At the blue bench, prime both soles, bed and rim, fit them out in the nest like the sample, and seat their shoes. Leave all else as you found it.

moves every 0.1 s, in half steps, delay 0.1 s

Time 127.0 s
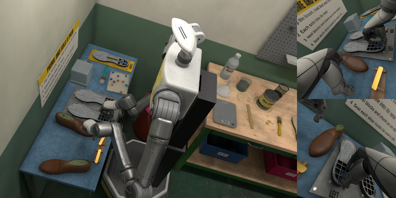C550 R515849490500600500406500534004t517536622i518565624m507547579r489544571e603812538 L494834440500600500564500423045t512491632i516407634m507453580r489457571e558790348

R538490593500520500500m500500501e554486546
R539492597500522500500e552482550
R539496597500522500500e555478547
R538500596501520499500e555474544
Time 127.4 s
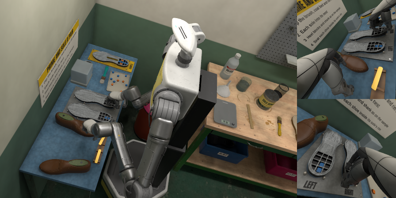C550 R524848511500600499413500549004t517536622i518565624m507547580r489544571e616808549 L494833440500600500564500423045t512491632i516407634m507453580r489457571e558790348

R538504596501520499500e554472543
R538510596503522500500e552470541
R539514595501522501500e551468540
R539516595500522500500e550466538
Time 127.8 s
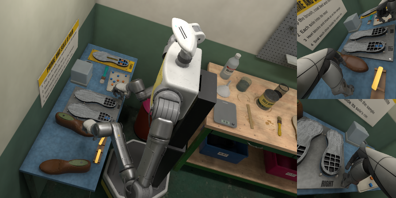C550 R531849529500600499420500560004t517536622i518565624m507547580r489544571e627801558 L494833440500600500564500423045t512491632i516407634m507453580r489457571e558790348

R538516596500520500500e547464535
R535514587501518501500e541466530
R522508553503512500500e524480516
R508502517
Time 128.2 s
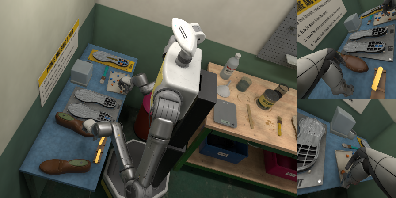C550 R537852547500600499429500570004t517536622i518565624m507547580r489544571e636794565 L494833440500600500564500423045t512491632i516407634m507453580r489457571e558790348

hold
R500500497
R501500499
hold
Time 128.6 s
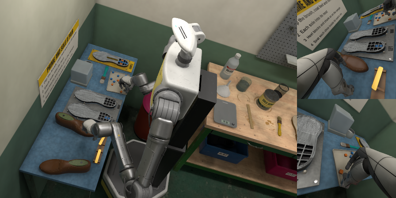C550 R537853546500600500429500570004t517536622i518565624m507547580r489544571e636794564 L494833440500600500564500423045t512491632i516407634m507453580r489457571e558790348

R497506500
R489520500
R487526501500498500500
R494522500
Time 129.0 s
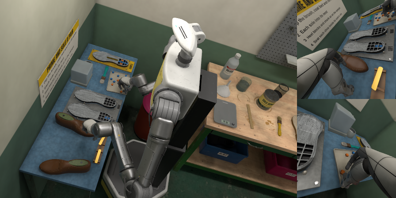C550 R535856547500600500428500570004t517536622i518565624m507547580r489544571e634796564 L494833440500600500564500423045t512491632i516407634m507453580r489457571e558790348

R500514500
hold
hold
R503498500t500502500i500497500
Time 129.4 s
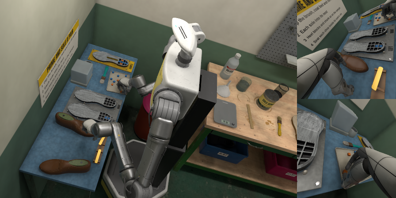C550 R535858546500600500428500570004t517536622i518565624m507547580r489544571e633796564 L494833440500600500564500423045t512491632i516407634m507453580r489457571e558790348

Rt501505500i501494500
hold
Rt501505500i501494499
Rt500502499i500496498
Rt501504498i501495497m500500497r500500497
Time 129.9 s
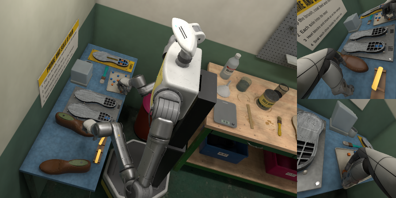C550 R535858546500600500428500570000t518539623i519562625m507547580r489544571e634796564 L494833440500600500564500423045t512491632i516407634m507453580r489457571e558790348

R503498500
R503480500m500500496r500500497
R497462494m500500497r500500497e497498508
R486462467499492499500i500496498m500500497r500500497e476512501
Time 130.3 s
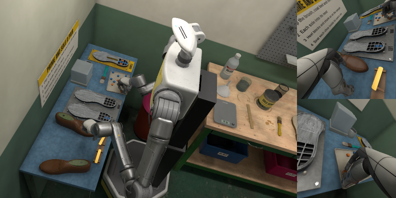C550 R535853545500600500428500569000t518538623i519561624m507547575r489544567e633796564 L494833440500600500564500423045t512491632i516407634m507453580r489457571e558790348

R471474437497484494500e457528486
R463480420496480493500m500501497r500501498e441536473
R459482412495480491500e435538468
R460484411496480490500e428536464
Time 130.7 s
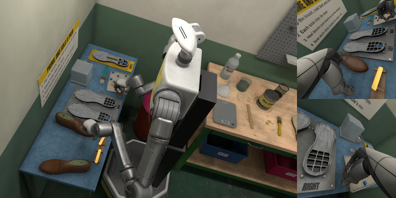C550 R526849527506600498419506558000t518538623i519561624m507548572r489545565e622803559 L494833440500600500564500423045t512491632i516407634m507453580r489457571e558790348

R460484411496478490500e426532462
R462488412495478491500e426530459
R462492412495480491500e426526457
R459496412495480491500e425522455
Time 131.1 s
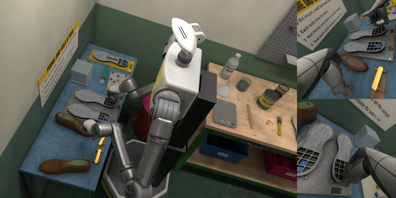C550 R519847510513599497412513546000t518538623i519561624m507548572r489545564e606809550 L494833440500600500564500423045t512491632i516407634m507453580r489457571e558790348

R459500412495478491500e427516454
R462510415496480493500e432512454
R466520422496482493500e442508458
R480516453496488496500e465504475
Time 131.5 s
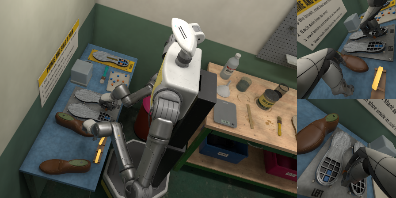C550 R510850490520598497407520530000t518538623i519561624m507548572r489545564e591812540 L494833440500600500564500423045t512491632i516407634m507453580r489457571e558790348

R495504486e489502494
hold
hold
hold
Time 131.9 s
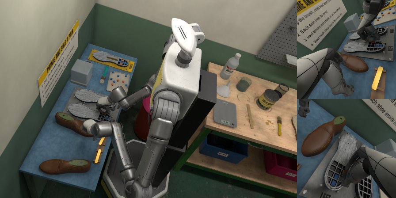C550 R509850490520598496407521530000t518538623i519561624m507548572r489545564e590812539 L494833440500600500564500423045t512491632i516407634m507453580r489457571e558790348

hold
R501508501
R500516503
R500512503
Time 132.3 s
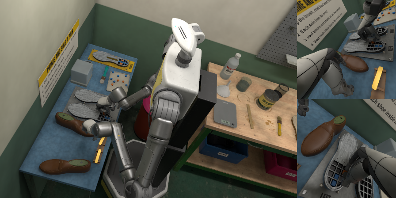C550 R509852490521598496407521530000t518538623i519561624m507548572r489545564e590812540 L494833440500600500564500423045t512491632i516407634m507453580r489457571e558790348

R500504503500500503500
R504502502502500520500
R508504500506500536500
R511506498506500530500
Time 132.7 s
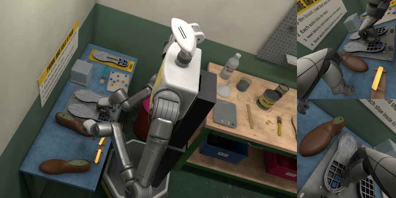C550 R509853490507600499405507530000t518538623i519561624m507548572r489545564e595812542 L494833440500600500564500423045t512491632i516407634m507453580r489457571e558790348

R509508497502500517500
R503504500
hold
hold
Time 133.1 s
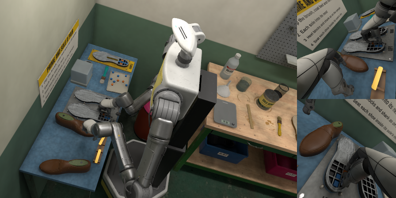C550 R509854490500600500405500530000t518538623i519561624m507548572r489545564e597812543 L494834440500600500564500423045t512491632i516407634m507453580r489457571e558790348

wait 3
Rt500503499i500498499
Rt500501500i500499500
R501498501t500499500i500501500
hold
